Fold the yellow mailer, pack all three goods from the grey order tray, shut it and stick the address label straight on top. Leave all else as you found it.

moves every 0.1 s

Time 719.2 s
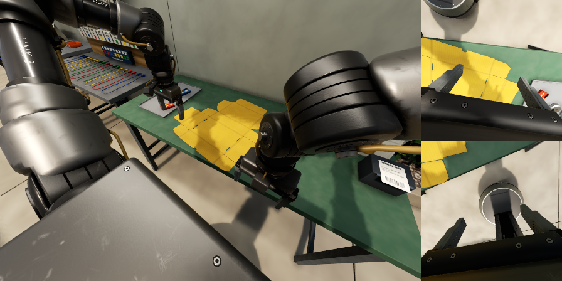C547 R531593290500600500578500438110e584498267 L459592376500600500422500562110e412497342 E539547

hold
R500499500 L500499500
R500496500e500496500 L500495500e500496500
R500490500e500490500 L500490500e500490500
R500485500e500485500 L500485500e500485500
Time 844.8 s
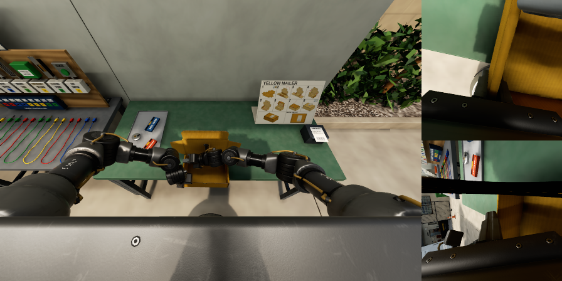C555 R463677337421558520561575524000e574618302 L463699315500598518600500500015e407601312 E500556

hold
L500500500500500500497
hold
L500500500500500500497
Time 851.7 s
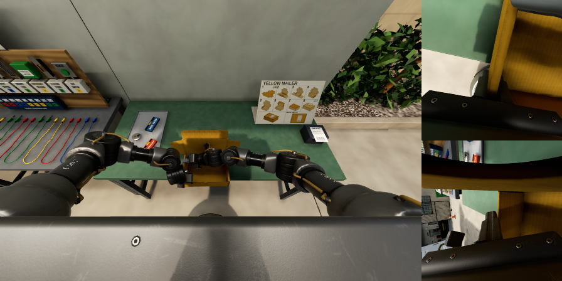C555 R462677337421558520561575524000e574618303 L463699315500598518600500499015e408601312 E500556

hold
L501500500500500500497
hold
hold
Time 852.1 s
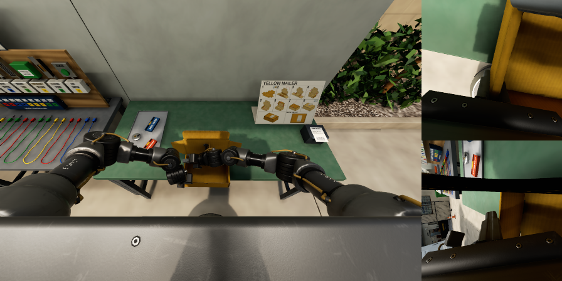C555 R462677337421558520561575524000e574618303 L463699315500598518600500499009e408601312 E500556

hold
hold
R502502500
R503503501
R503505501
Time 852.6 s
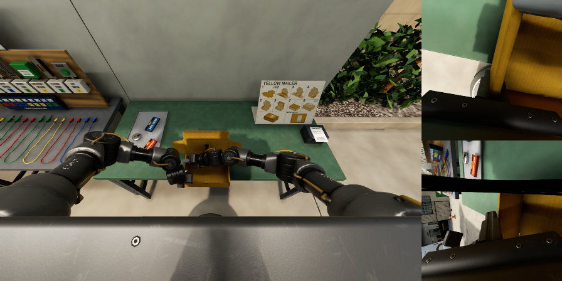C555 R463678337421557520561576524000e574618302 L463699315500598518600500499009e408601312 E500556

R501506500
R500507499
R501509499
R501511499
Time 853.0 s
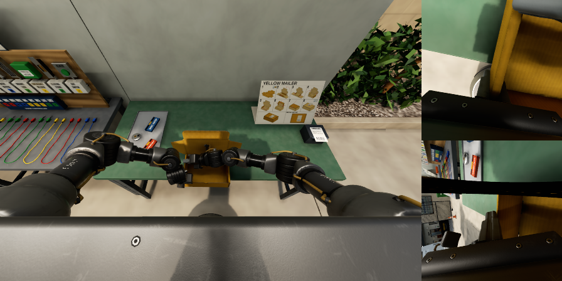C555 R463679337420556520560576525000e574618302 L463699315500598518600500499009e407601312 E500556

R501513499
R501515499
R500516499
R501516499
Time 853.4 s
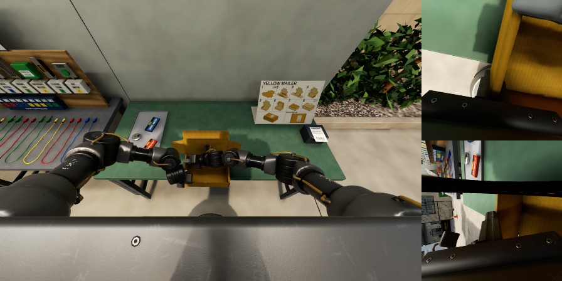C555 R463679338419555520559577525000e573619302 L463699316500598518600500499009e407601313 E500556

hold
hold
hold
hold
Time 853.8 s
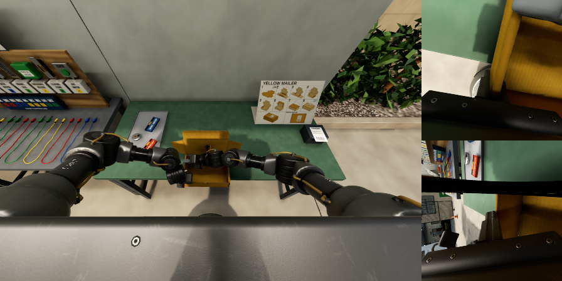C555 R463679338419555520559577525000e573619302 L463699316500598518600500499009e407601312 E500556

R500515499 L500500500500500500503
hold
hold
hold
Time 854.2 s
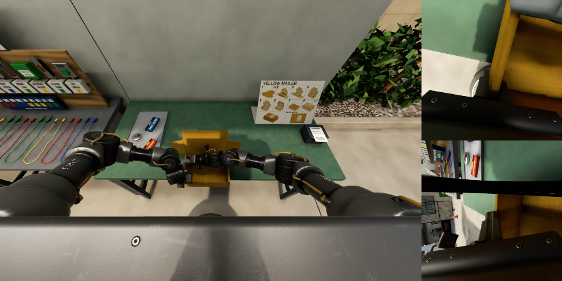C555 R462680338419555520559577525000e573619302 L463699315501598518600500499012e407601312 E500556

hold
hold
L500501501500500500504
hold
L499501501500499500506
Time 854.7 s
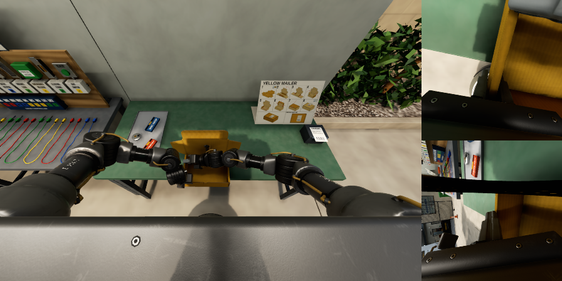C555 R462680338419555520559577525000e573619302 L463699315500598518600500499016e407601312 E500556

hold
hold
hold
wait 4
L499501503
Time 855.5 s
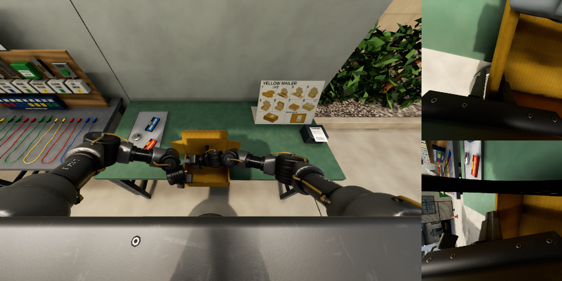C555 R462680338419555520559577525000e573619302 L463699315500598518600500500022e407602312 E500556

hold
hold
hold
R502509499
R502505499
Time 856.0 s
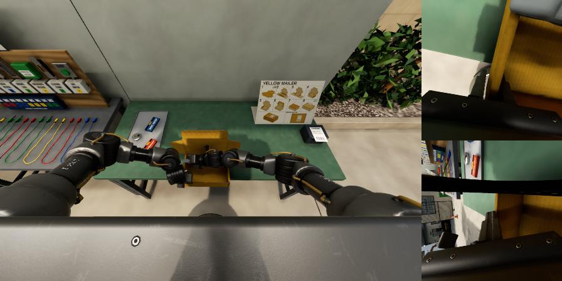C555 R462680338419555520559577525000e573619302 L463699316500598518600500500022e407601312 E500556

R501501499
R500496499
R501488499
R501483499 L500500500
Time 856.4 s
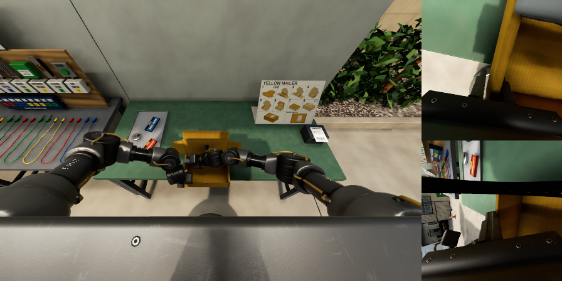C555 R463678337420557520561576524000e575618302 L463699315500598518600500500022e407601312 E500556

R502486500
hold
hold
hold
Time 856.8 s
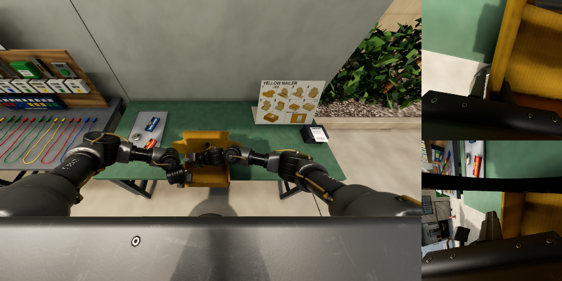C555 R464674337421558520561575524000e576617302 L463699315500598518600500500022e407601312 E500556

R510498494500500500530e512498500
R520496488e524498497
R529494484e533498493
R529494484e532499491
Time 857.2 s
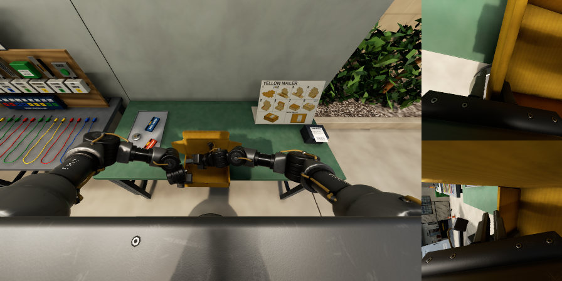C555 R470673333421558520561575524016e583617302 L463699315500598518600500500022e407601312 E500556

R528494483502495500500
R527495482506488498500
R527495480513473495500
R528496478520459493500
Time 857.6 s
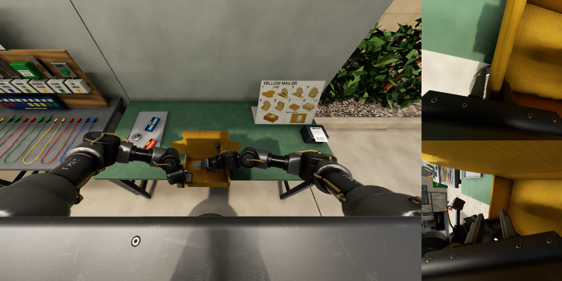C555 R480671327420559513558571539030e594613301 L463700315500598518600500500022e407601312 E500556

R529497477525449492500e507456536
R530499477526446491500 L500497500
R531500477526446491500 L500481500
R531500477525446490500 L500463501
